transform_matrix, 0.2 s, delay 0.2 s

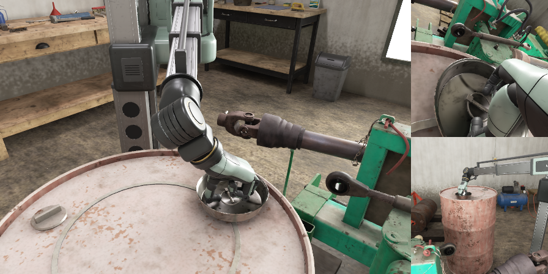R 107 -795 875, -1 0 -100, 98 18 -1, 24, tips 16 20 107, 16 74 107, 6 44 65, -10 41 58. Camera 12 -1285 1313, 7 87 -50, 100 -7 1
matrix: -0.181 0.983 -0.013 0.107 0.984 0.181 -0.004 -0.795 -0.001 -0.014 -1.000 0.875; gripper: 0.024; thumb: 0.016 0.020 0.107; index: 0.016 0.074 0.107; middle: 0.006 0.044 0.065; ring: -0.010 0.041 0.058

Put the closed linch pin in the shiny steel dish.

matrix: -0.181 0.983 -0.014 0.106 0.983 0.181 -0.004 -0.795 -0.001 -0.014 -1.000 0.876; gripper: 0.026; thumb: 0.015 0.019 0.107; index: 0.016 0.075 0.107
